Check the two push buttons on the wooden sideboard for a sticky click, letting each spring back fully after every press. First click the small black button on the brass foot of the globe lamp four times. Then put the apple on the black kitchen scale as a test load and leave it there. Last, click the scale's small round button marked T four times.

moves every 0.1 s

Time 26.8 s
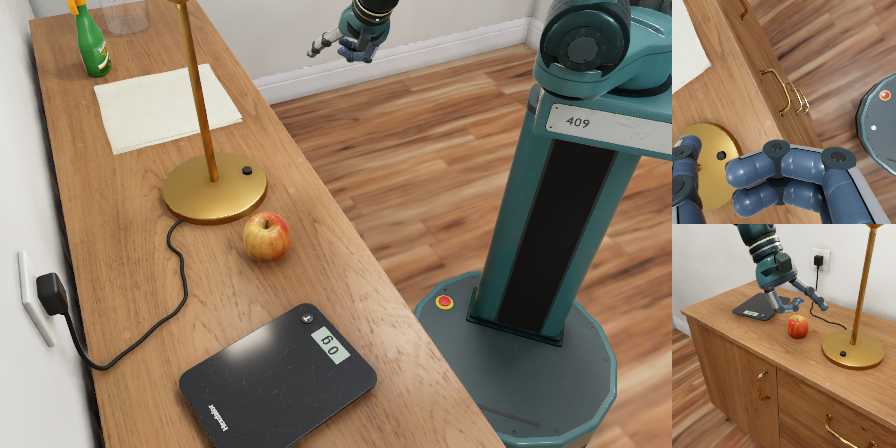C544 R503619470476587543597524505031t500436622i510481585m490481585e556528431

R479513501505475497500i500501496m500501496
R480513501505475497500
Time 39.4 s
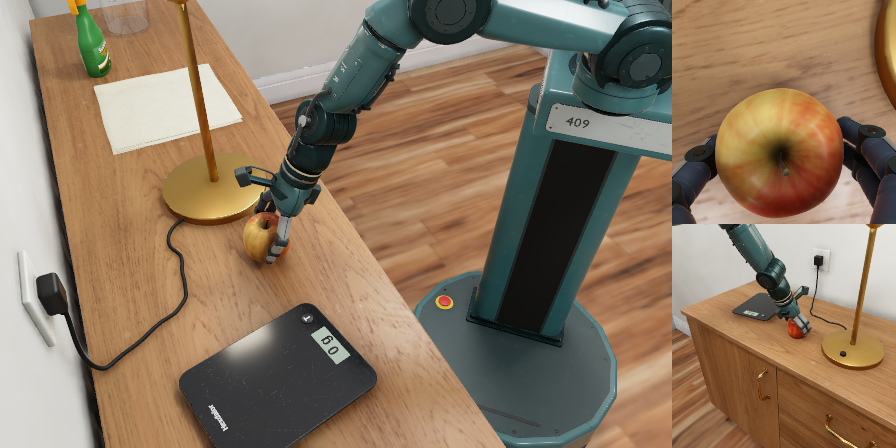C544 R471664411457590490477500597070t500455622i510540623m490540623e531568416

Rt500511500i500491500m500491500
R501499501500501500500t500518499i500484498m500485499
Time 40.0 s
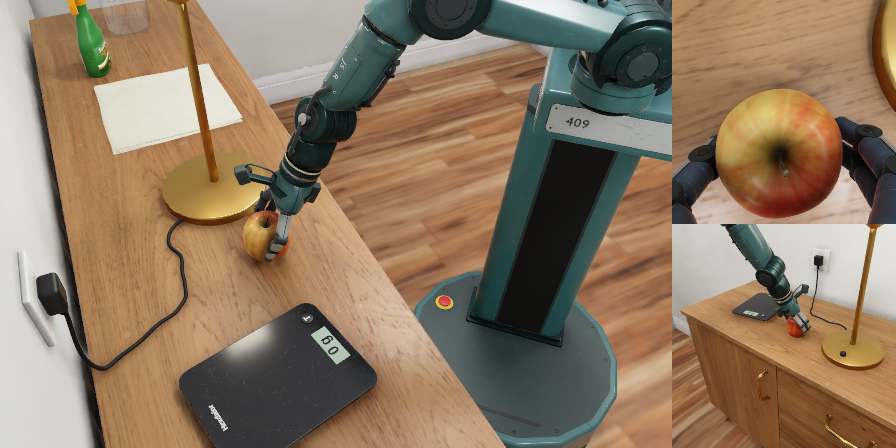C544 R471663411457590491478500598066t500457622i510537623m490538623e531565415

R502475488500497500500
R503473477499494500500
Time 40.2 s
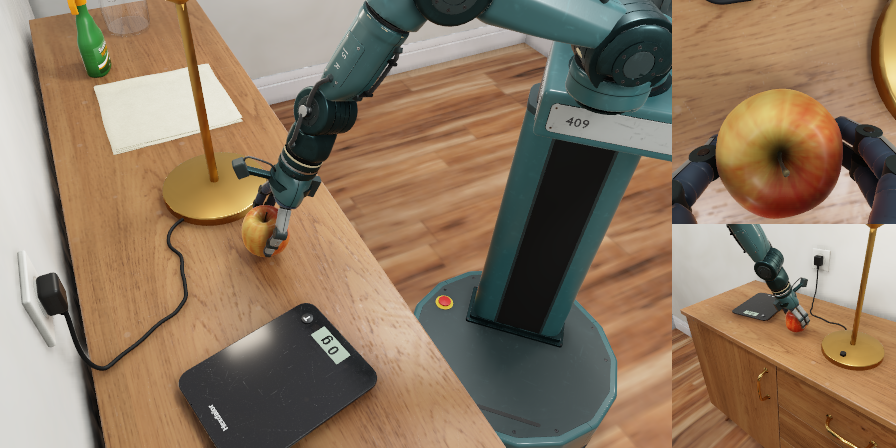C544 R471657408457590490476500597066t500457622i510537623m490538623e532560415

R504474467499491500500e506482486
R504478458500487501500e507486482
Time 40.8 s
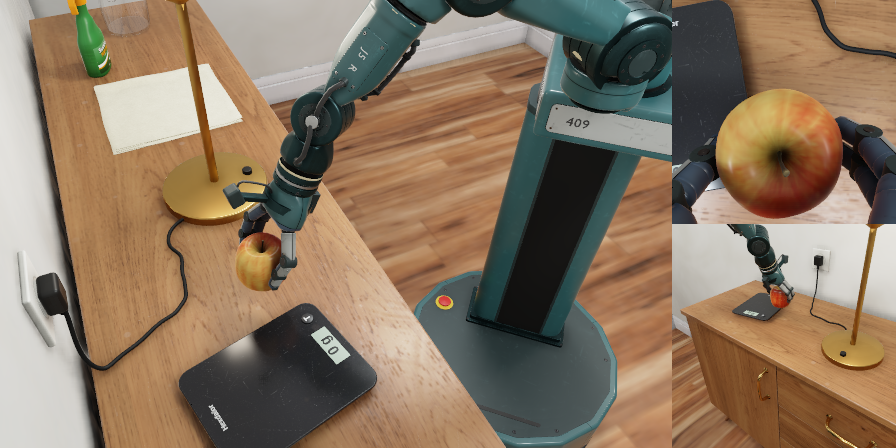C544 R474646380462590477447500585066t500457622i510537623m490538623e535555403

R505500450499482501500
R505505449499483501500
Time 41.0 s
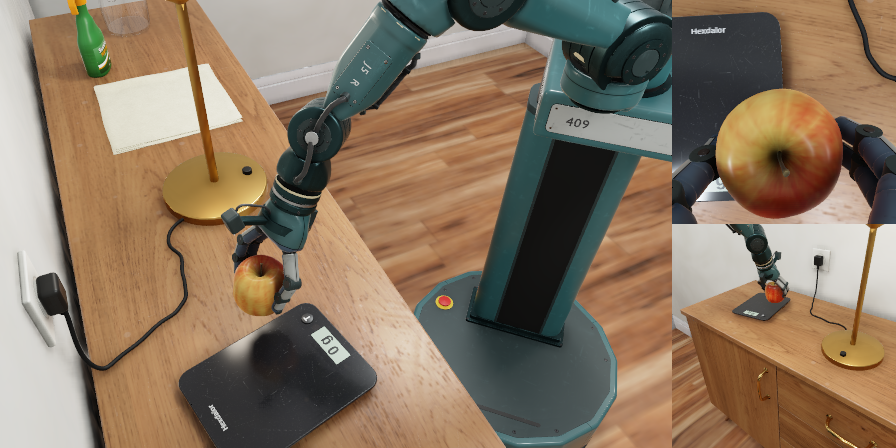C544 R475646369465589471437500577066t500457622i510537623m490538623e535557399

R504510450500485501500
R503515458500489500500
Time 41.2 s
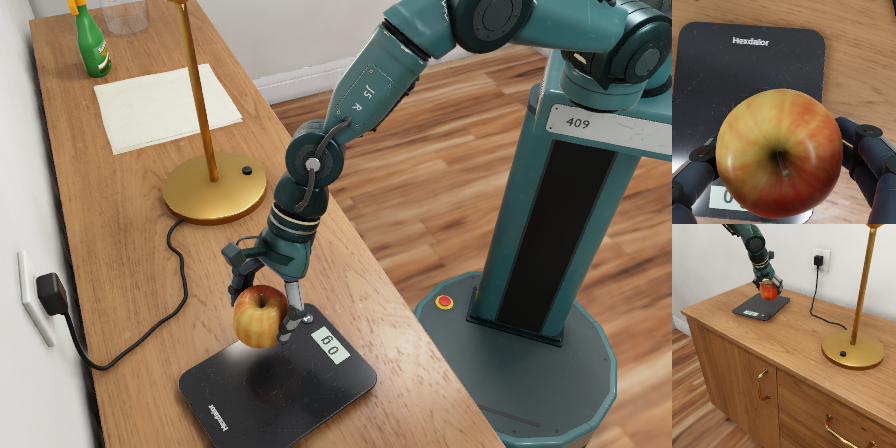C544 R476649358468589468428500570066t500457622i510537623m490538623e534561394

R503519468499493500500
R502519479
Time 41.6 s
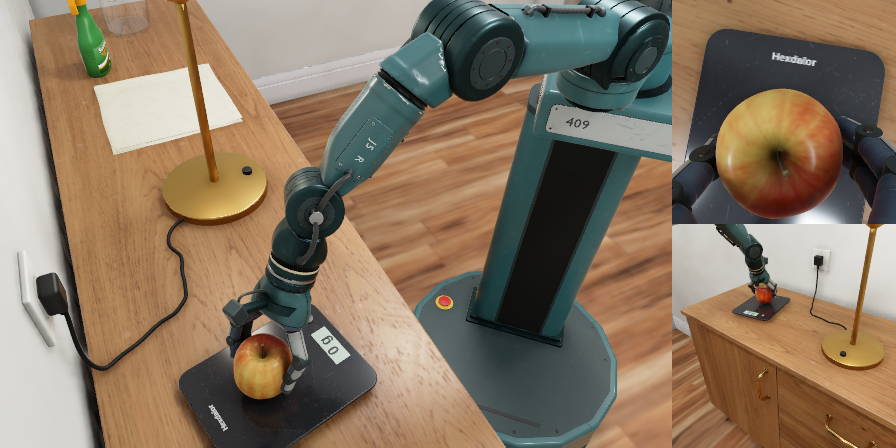C544 R476657347471589466424500565066t500457622i510537623m490538623e533571389

R500507499
R501502501
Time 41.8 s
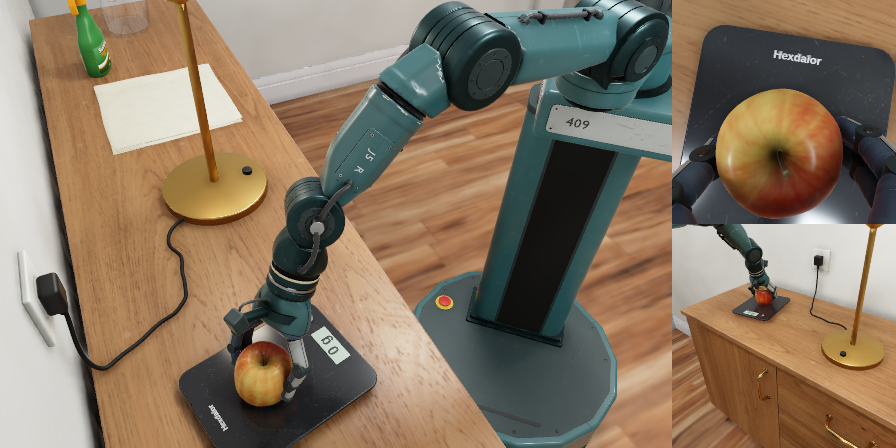C544 R476659347471589465424500565066t500457622i510537623m490538623e533573389

hold
R501500501500499500500
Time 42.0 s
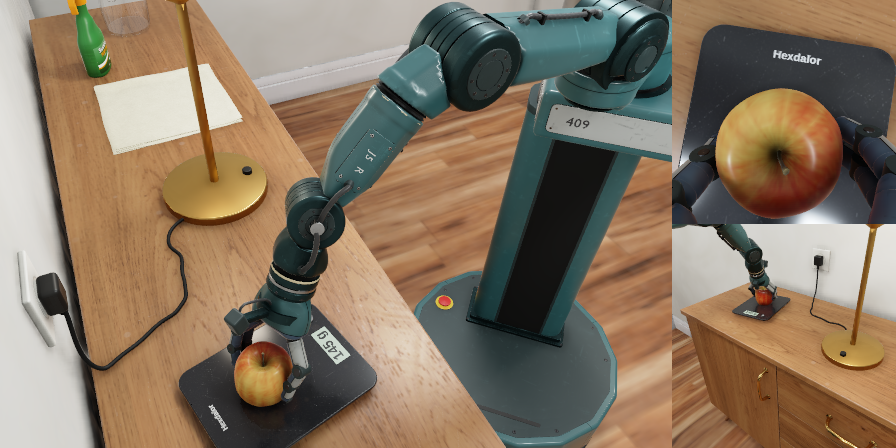C544 R476659347470589465424500565066t500457622i510537623m490538623e533573389

hold
hold
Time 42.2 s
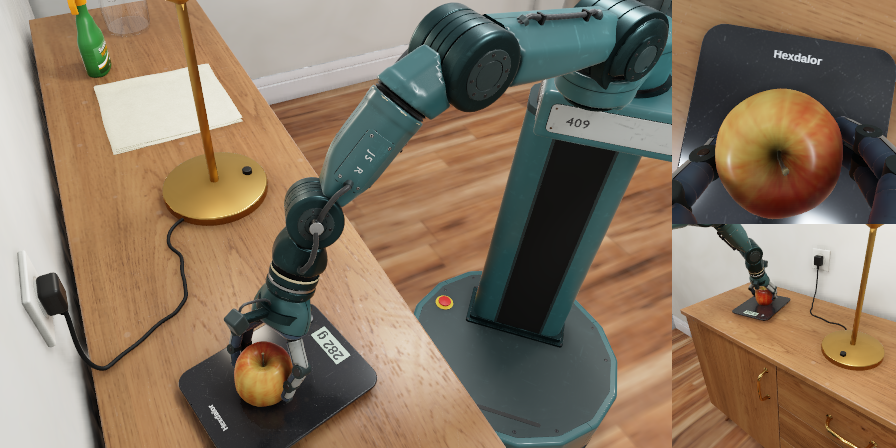C544 R476659347471589465423500564066t500457622i510537623m490538623e533573389

Rt500516499i500488499m500488499
R501499501t500505500i500496500m500496500
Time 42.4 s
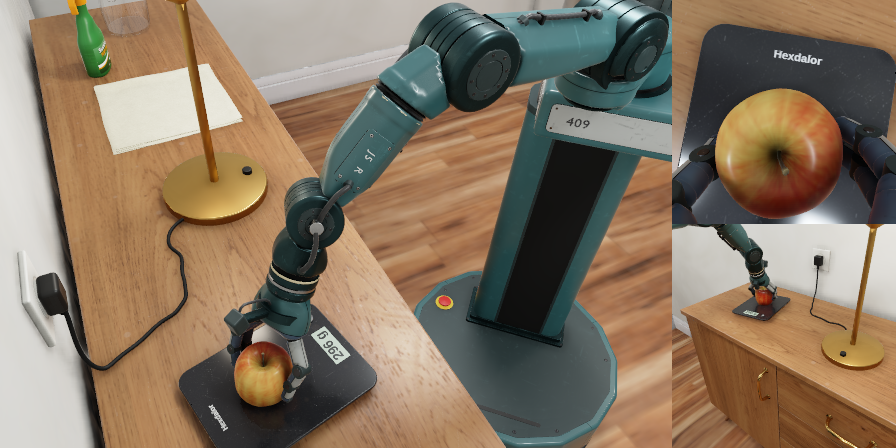C544 R476659347471589465423500564066t500457622i510537623m490538623e533573389

R502498501t500499500i500501500m500501500
Rt500498500i500502500m500502500
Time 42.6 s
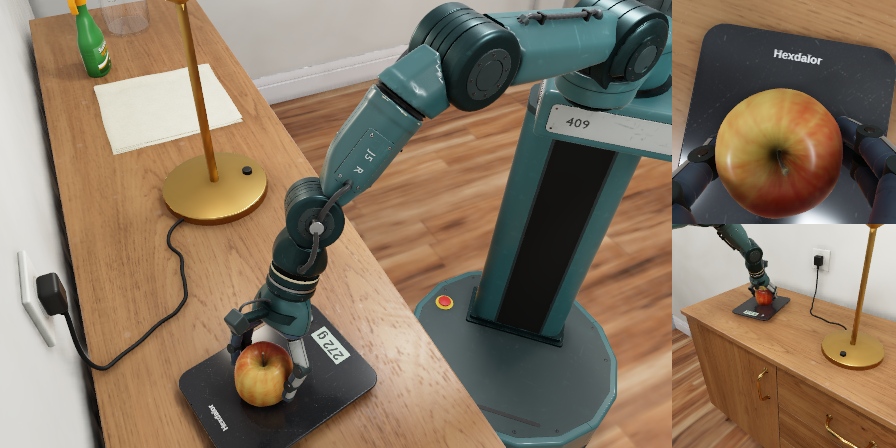C544 R476659347471589465423500564068t500456622i510538623m490538623e533573389

R501498501t500497500i500503500m500503500
R501497502t500496500i500504500m500504500
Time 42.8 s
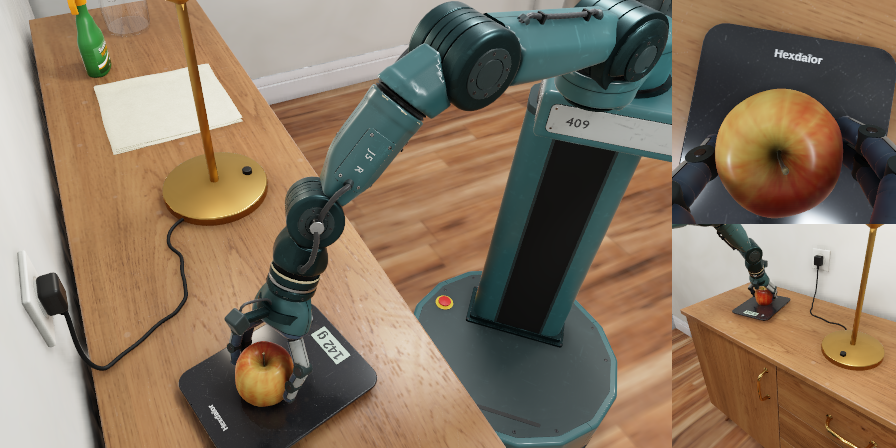C544 R476659347471589465423500564071t500454622i510540623m490540623e533573389

R502497502t500490500i500513500m500513500
R502496502t500484500i500520500m500520500
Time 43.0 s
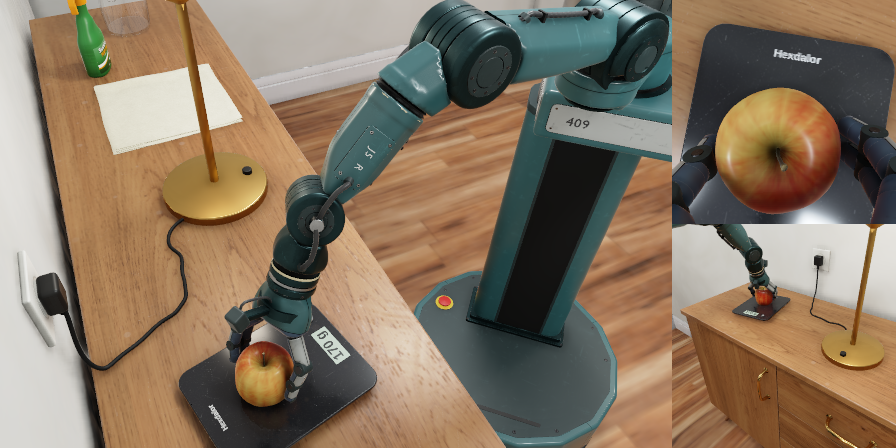C544 R477659347471589465423500564078t500451622i510543623m490544623e533572389

R503493504t500488501i500516501m500516501
R504489507i500512500m500512500
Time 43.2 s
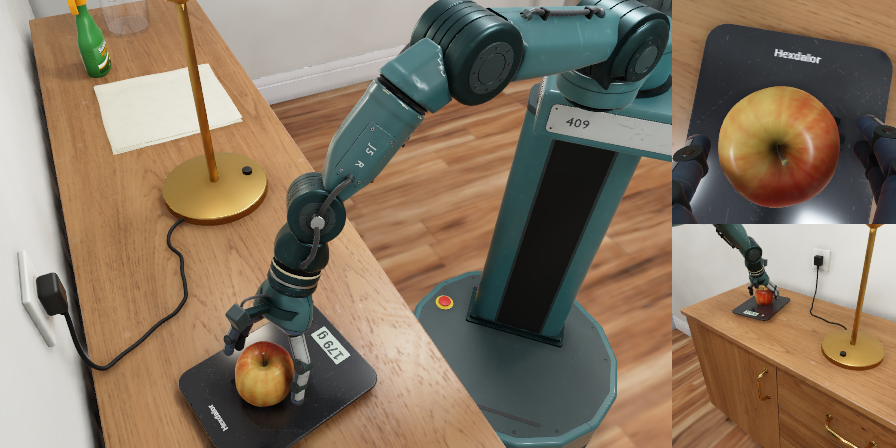C544 R477658348471589465423500564103t500440622i510557624m490558624e533571389

R507483512t500496500
R509478518500501500500
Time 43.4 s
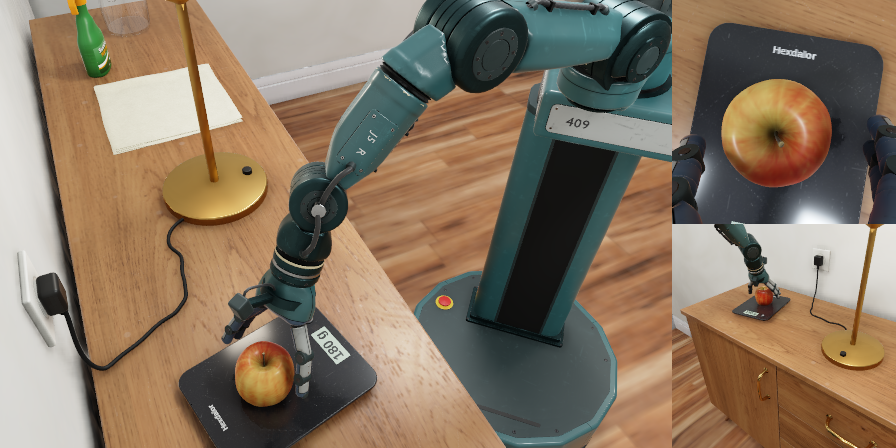C544 R478654350471589465423500564106t500438623i510562624m490562624e534566390

R510477529502501501500
R510479540504502501500
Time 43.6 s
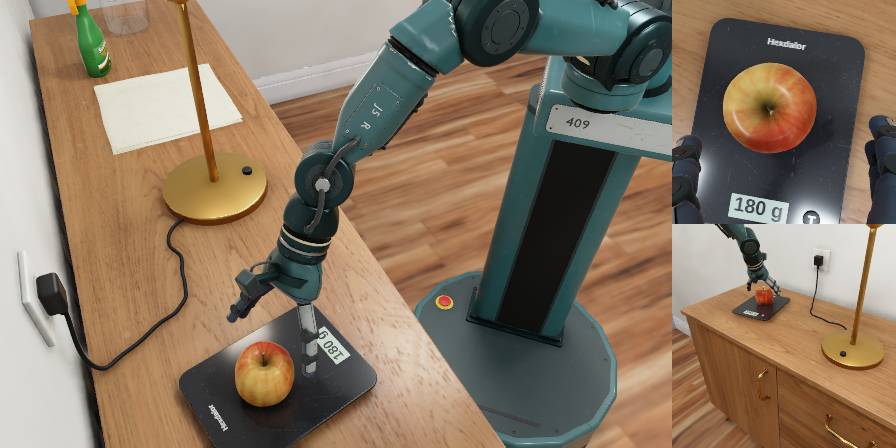C544 R480649355470589466424499565106t500436622i510562624m490563624e536560393

R509485546505503501500
R506493550505503501500
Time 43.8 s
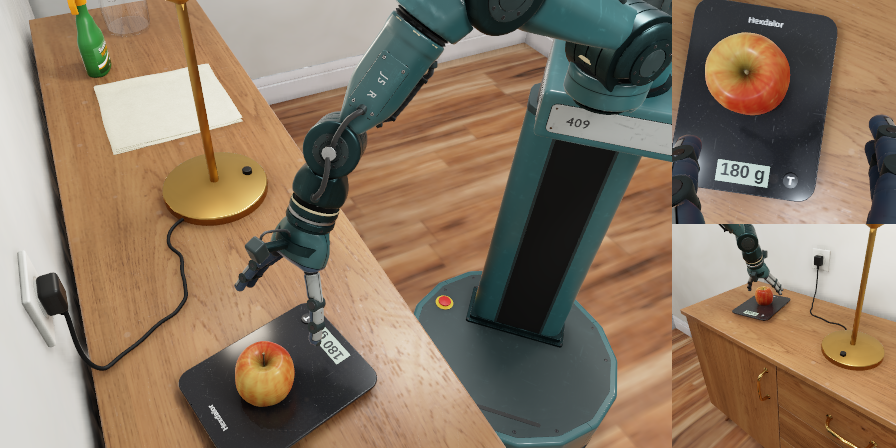C544 R481646365468590470426496567106t500436622i510562624m490563624e538554397

R503504550505503501500
R500512547505503501500
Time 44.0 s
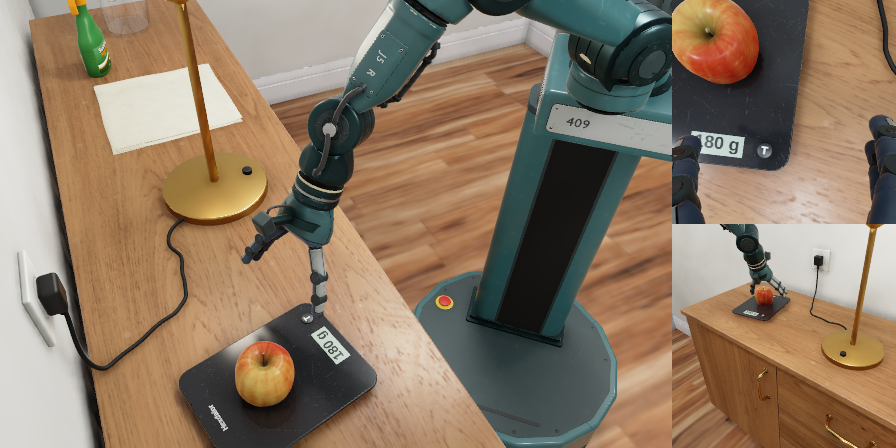C544 R482646376466590474427493568106t500436622i510562624m490563624e538552401

R498518537504502500500
R496520525503501500500
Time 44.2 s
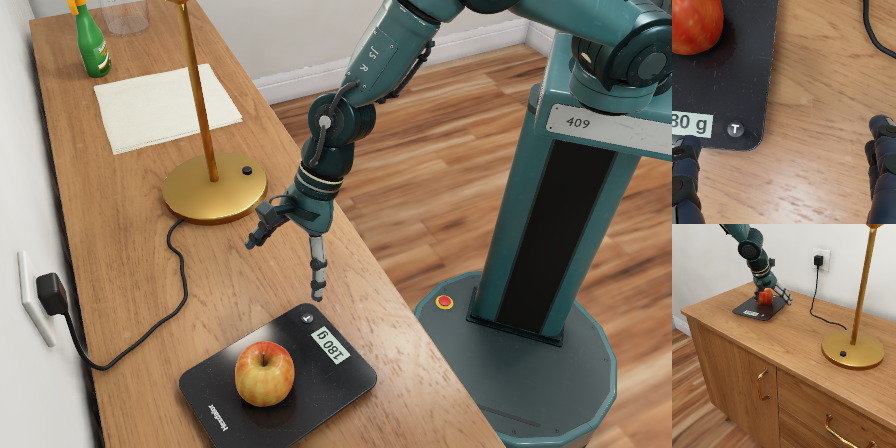C544 R481650384466591477428491569106t500436622i510562624m490563624e537554404

R495517513
R496513505
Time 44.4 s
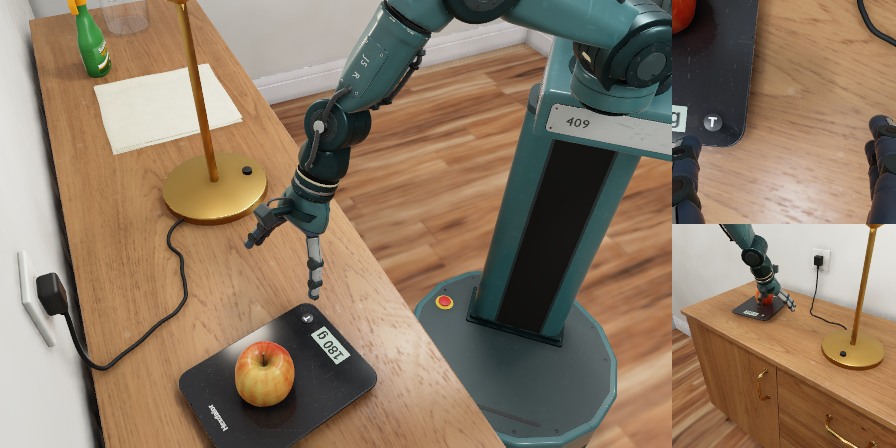C544 R480654387466591478428490569106t500436622i510562624m490563624e535557405

R499507501
hold
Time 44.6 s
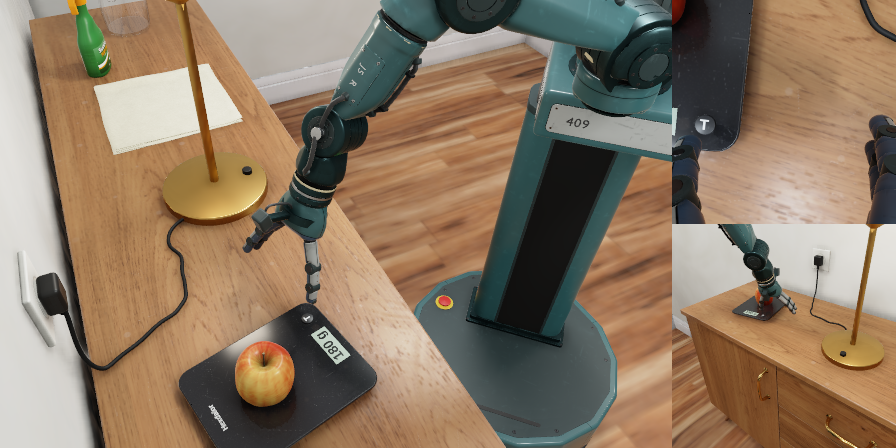C544 R479656387466591478428490569106t500436622i510562624m490563624e535559405

hold
Ri500498499m500498499
Ri500492501m500494501
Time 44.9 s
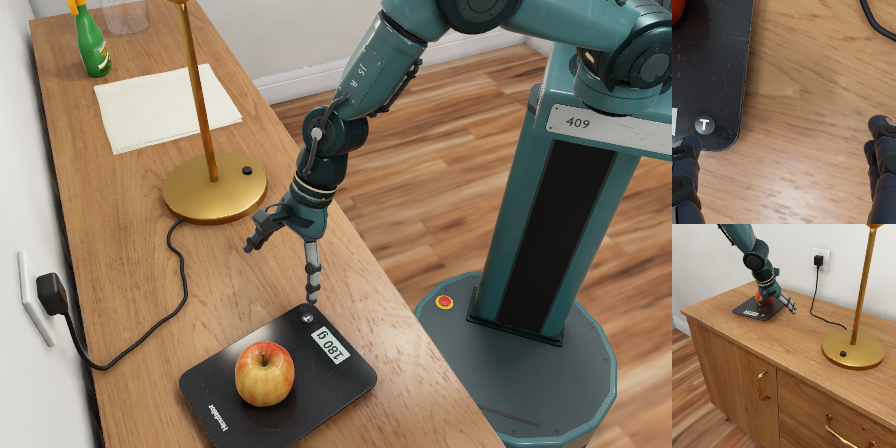C544 R479656387466591478428490569106t500436622i510561624m490561624e535559405

Ri500476505m500478505
Ri500472505m500472505
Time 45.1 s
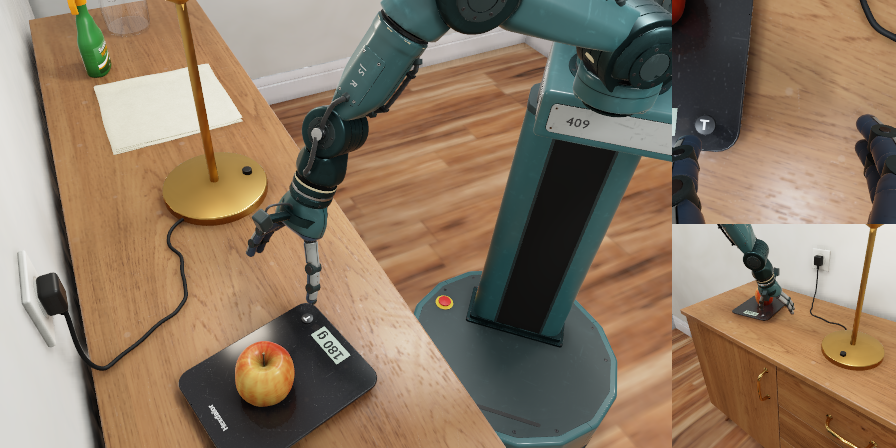C544 R479656387466591478428490569100t500436622i510550626m490552626e535559405

Ri500472502m500472503
Ri500472499m500472500
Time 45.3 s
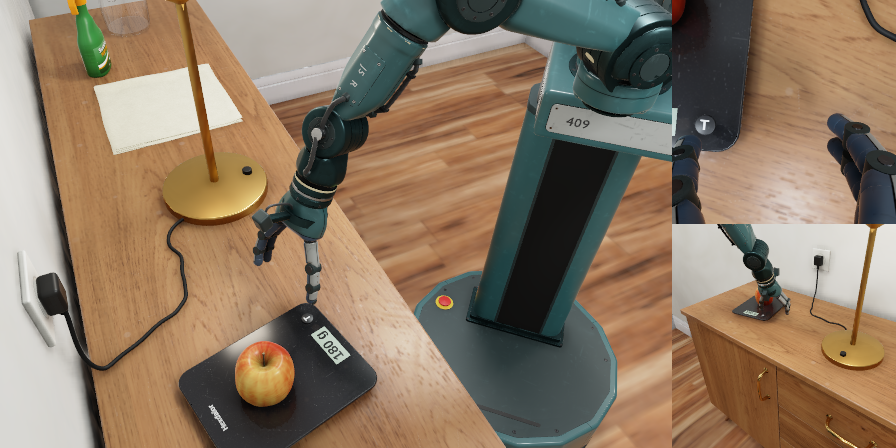C544 R479656387466591478428490569083t500436622i510533628m490534628e535559405

Ri500473496m500473496
Ri500474493m500473494
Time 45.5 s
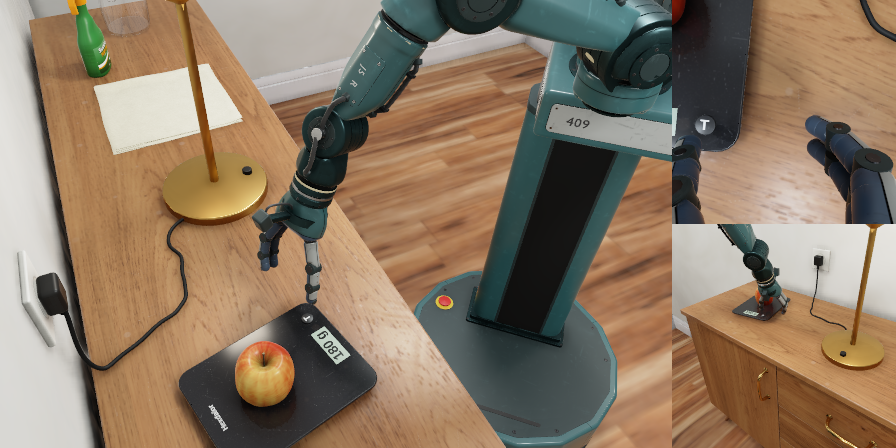C544 R479656387466591478428490569067t500436622i510517626m490518627e535559405

Ri500475491m500474492
Ri500476489m500476489
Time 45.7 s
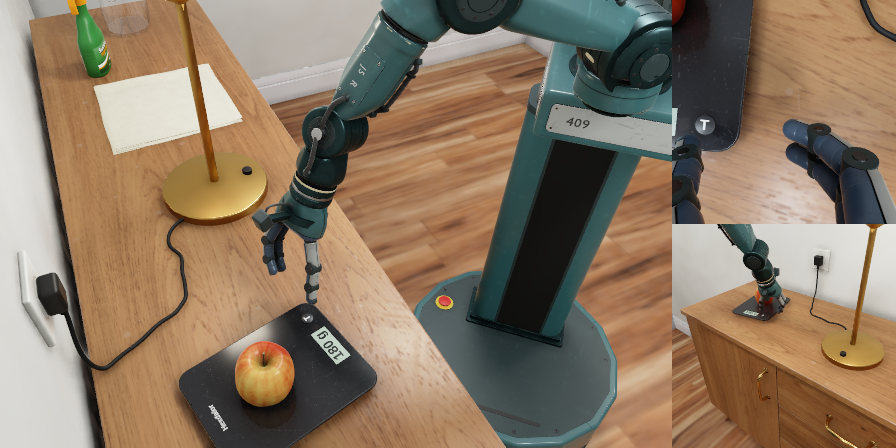C544 R479656387466591478428490569053t500436622i510503621m490504622e535559405

Ri500479487m500479488
Ri500485488m500485489
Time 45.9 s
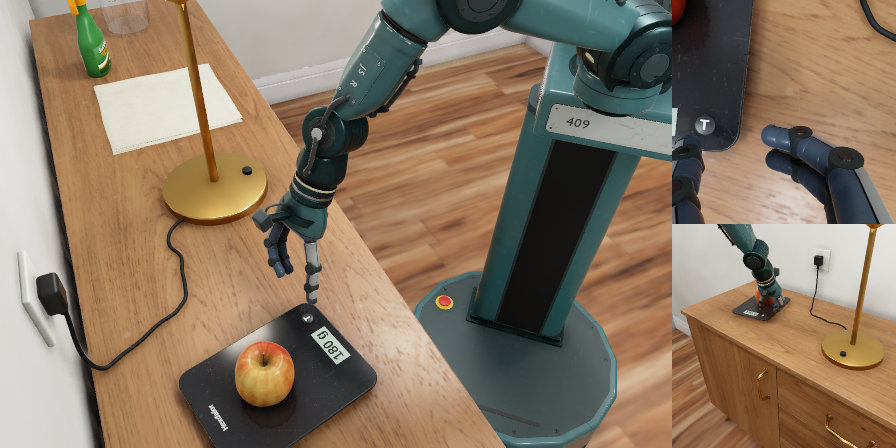C544 R479656387466591478428490569040t500436622i510490614m490491615e535559405

R500500501i500491490m500491490
R497503499i500495491m500494491
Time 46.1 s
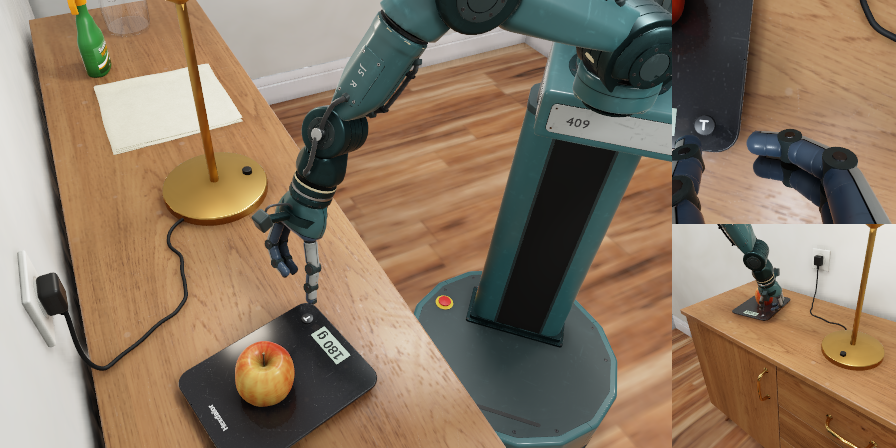C544 R479656387466591478428490569035t500436622i510485608m490486609e535560405

R494507497i500496492m500496492
R493510497i500497492m500497492
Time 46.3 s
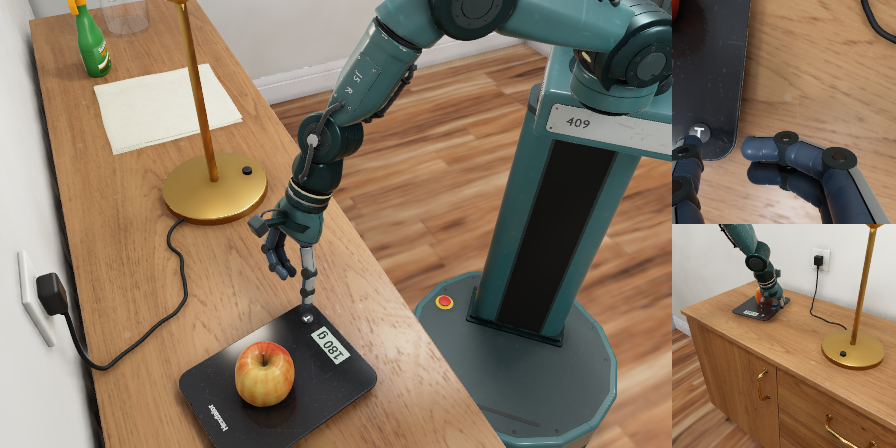C544 R478658386466591478428490569033t500436622i510483604m490484605e534561405

R495512498i500498492m500498492
R498510500i500499492m500498492
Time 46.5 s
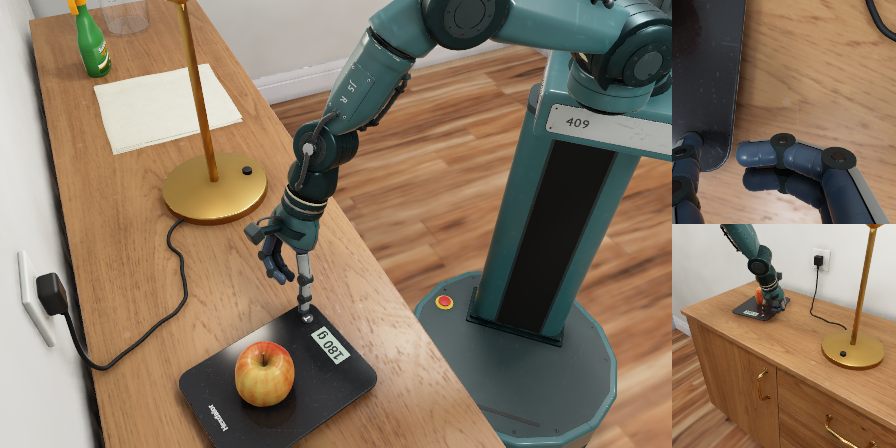C544 R476661386466591478428490569031t500436622i510482598m490482599e532564405

R500508500i500499492m500499492e503512498
R501506500i500500492m500499492
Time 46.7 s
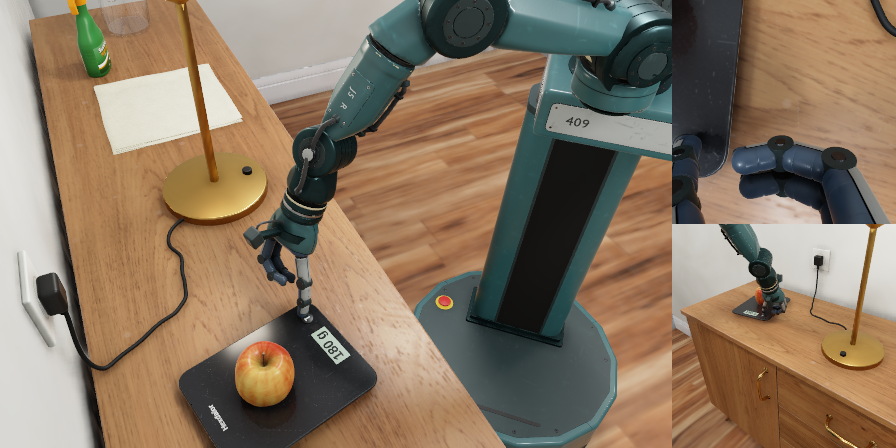C544 R476663386466591478428490569031t500436622i510481593m490481595e532566404

R502505500i500500492m500500492
R501503501i500500492m500500492
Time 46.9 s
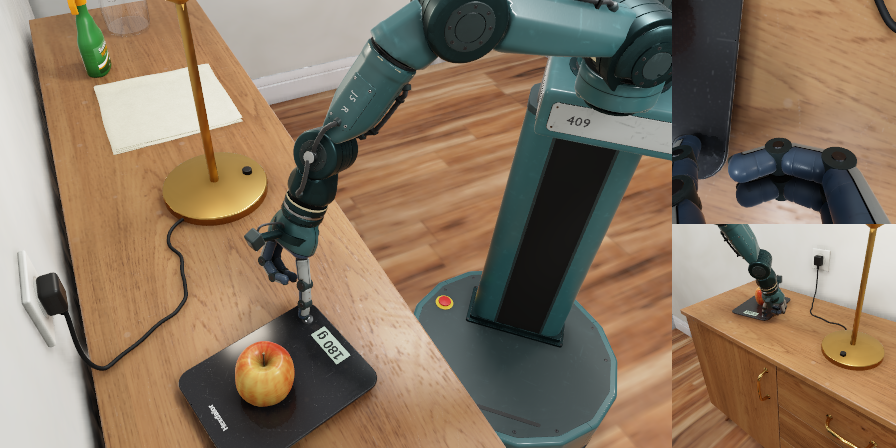C544 R476663386466591478429490569031t500436622i510481588m490481590e533567404

R501502501i500501493m500501492
Rm500501493
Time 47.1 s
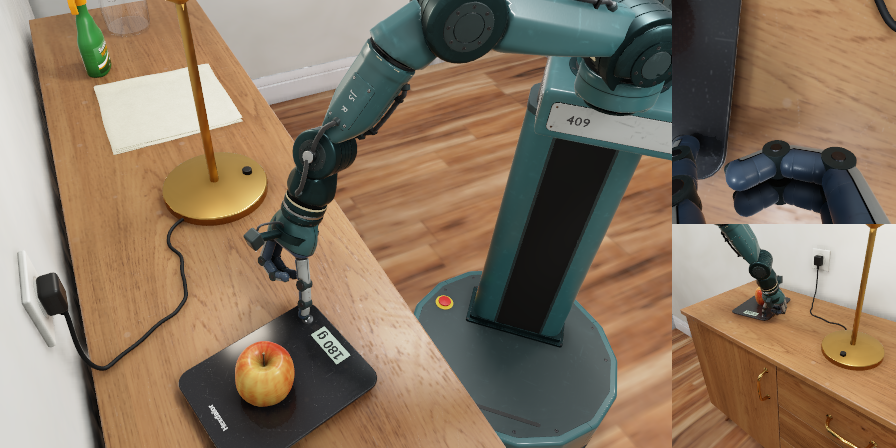C544 R476663386466591478429490569032t500435622i510481584m490481585e533568404

hold
R502501500501500501500i500500499
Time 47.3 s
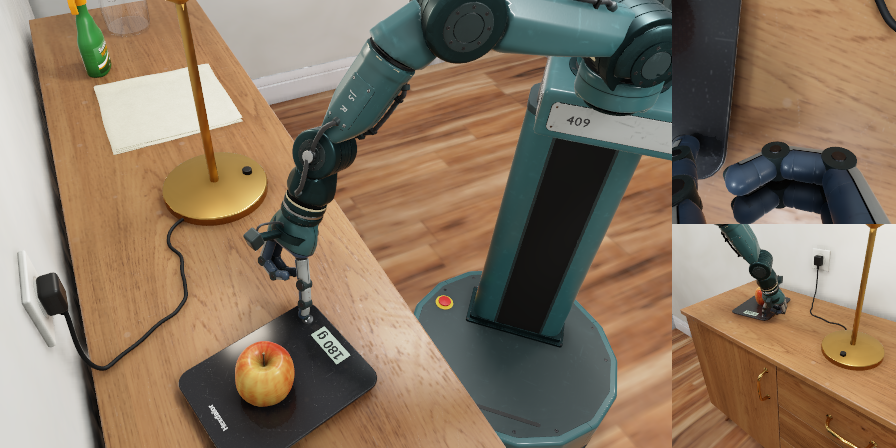C544 R476663386466591478429491570033t500435622i510482582m490482582e533568405

R502497500
R502492500
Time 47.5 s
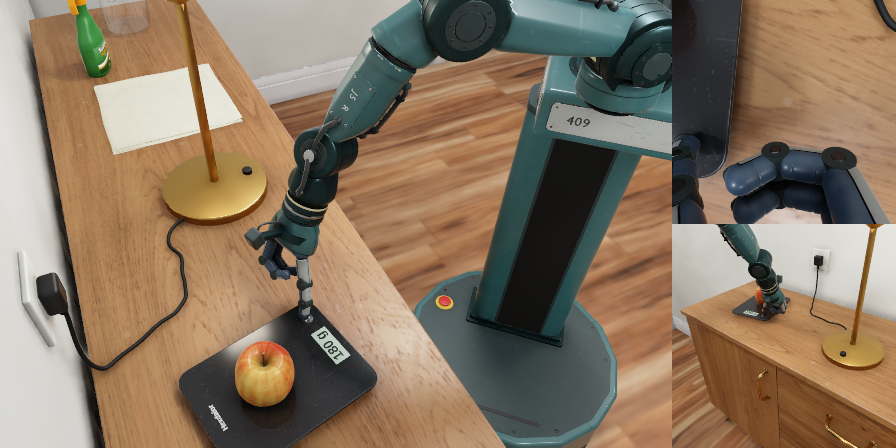C544 R477663386466591478429490570032t500436622i510482582m490482582e533567404

R501491500
R500494500
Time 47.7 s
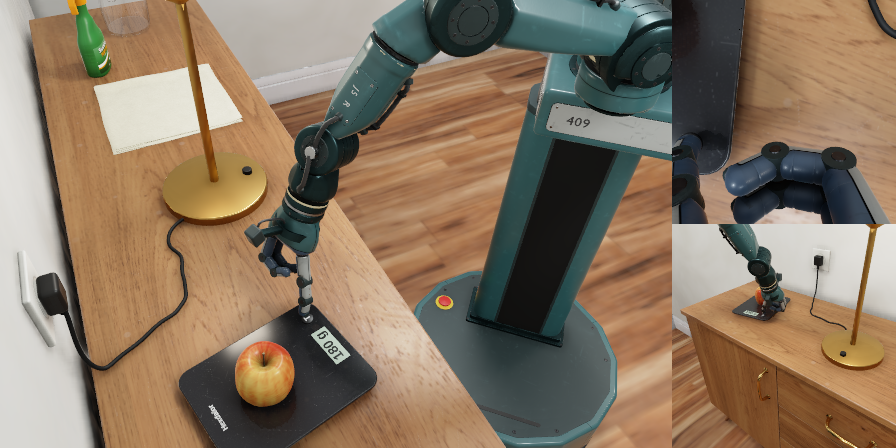C544 R477661386465591478429490569031t500436622i510482582m490482582e533566404

R500501501
R501508501
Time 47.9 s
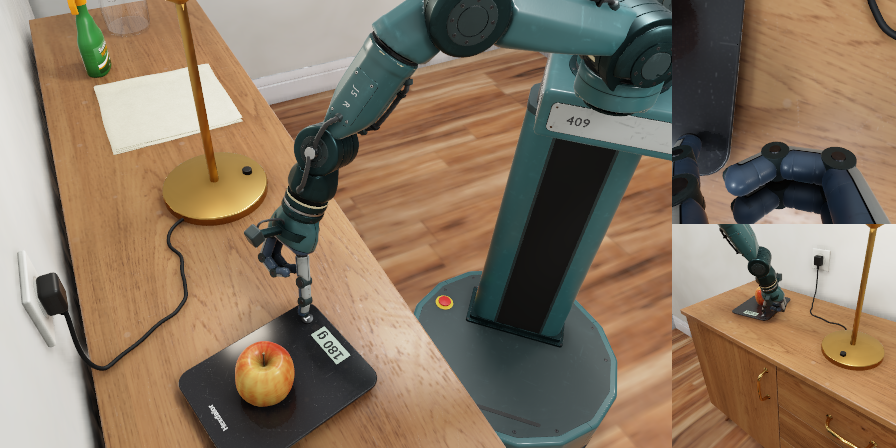C544 R476662386465591478429489569031t500436622i510482582m490482582e533566404

R501509501
hold
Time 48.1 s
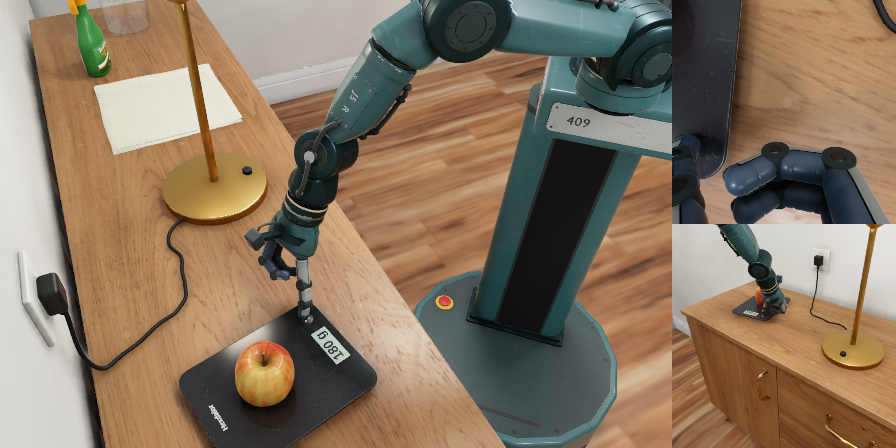C544 R476663386465591478429490570032t500435622i510482582m490482582e533567404

R501498500
R501493500
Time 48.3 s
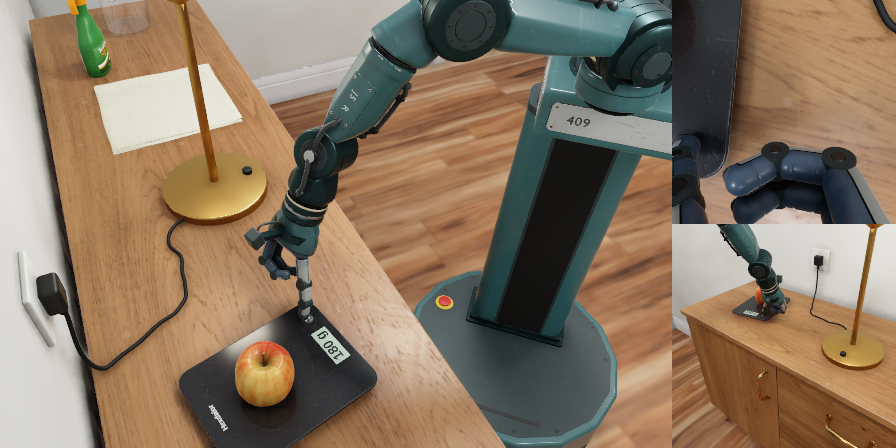C544 R476663386466591478429490569032t500436622i510482582m490482582e533567404

R501491500
R501493501
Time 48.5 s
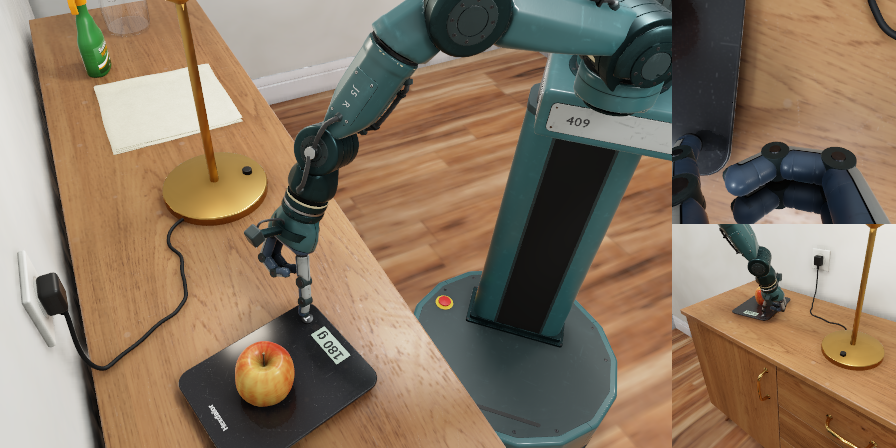C544 R476661386465591478429489569032t500436622i510482582m490482582e533565404

R501501501
R501509501
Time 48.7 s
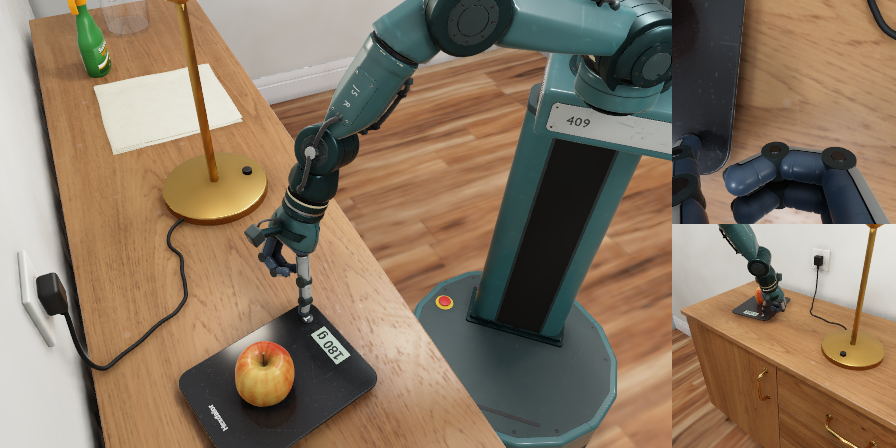C544 R477662386465591478429489569031t500436622i510482582m490482582e533565404

R500509501
R500504501
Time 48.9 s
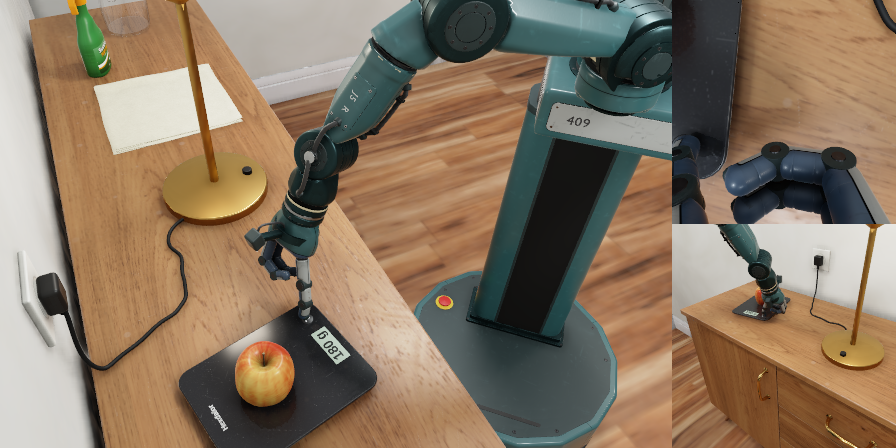C544 R476663386465591478429490569032t500435622i510482582m490482582e533567404

R501498500
R501493500
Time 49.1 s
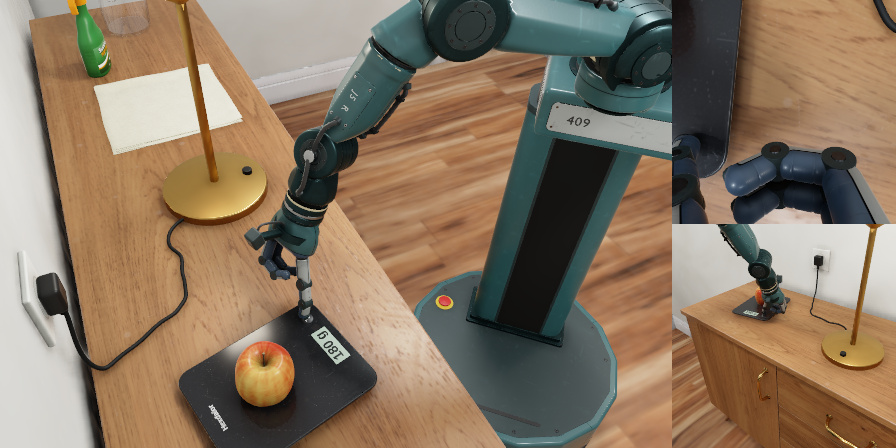C544 R476663386466591478429490569032t500435622i510482582m490482582e533567404

R501491500
R501493501
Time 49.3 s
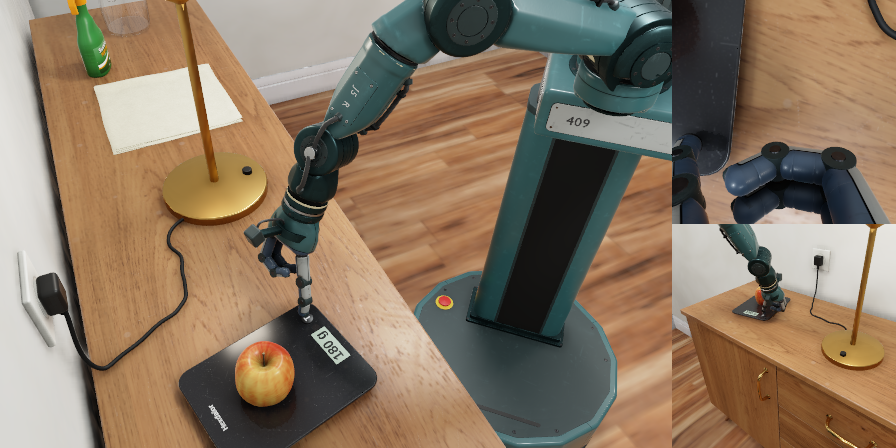C544 R476661386465591478429489569032t500436622i510482582m490482582e533565404

R501501501
R501509501
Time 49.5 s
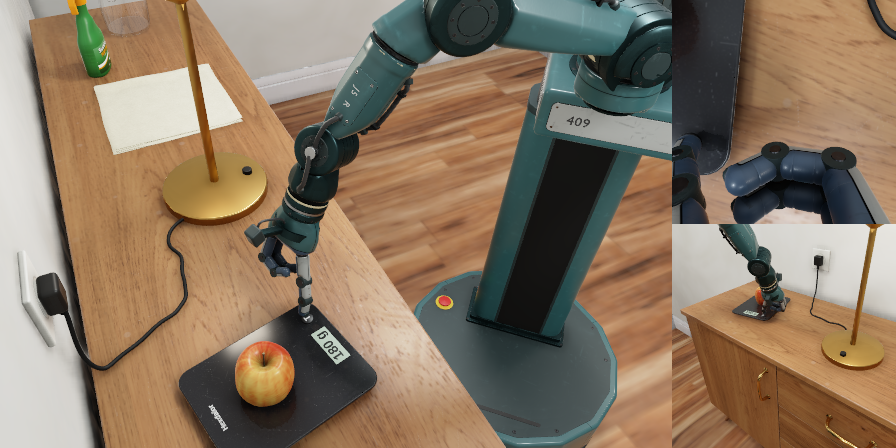C544 R477662386465591478429489569031t500436622i510482582m490482582e533565404

R501509501
hold
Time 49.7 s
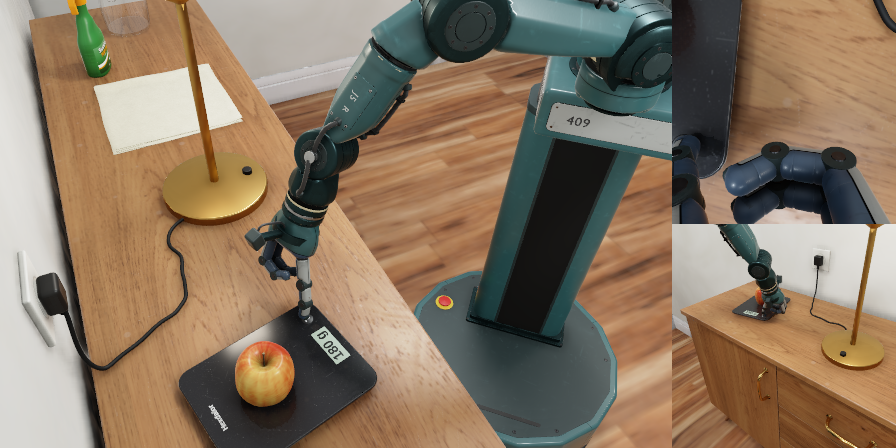C544 R476663386465591478429489569032t500435622i510482582m490482582e533567404

R501498500
R501493500
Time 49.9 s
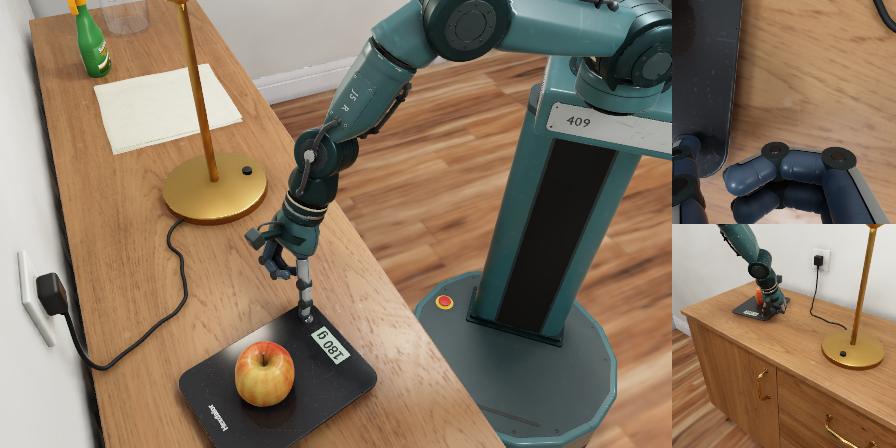C544 R477663386466591478429490569032t500436622i510482582m490482582e533567404

R501488500
R501487501
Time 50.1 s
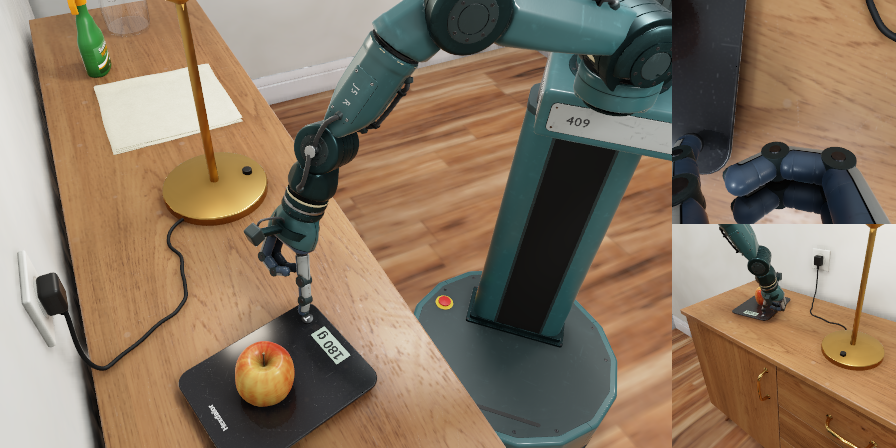C544 R477661386465591478429489569032t500436622i510482582m490482582e533565404

R501492501
hold
